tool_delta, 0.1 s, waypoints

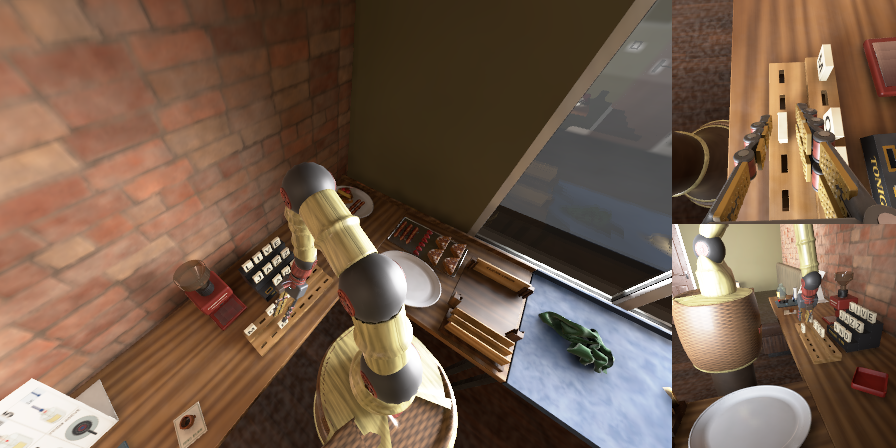R -217 930 318, -39 81 -44, -76 -1 65, 29. Base. Camera 1046, 0 76 65, 100 0 0

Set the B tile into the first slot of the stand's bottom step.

R500496504500500500500 B501500500
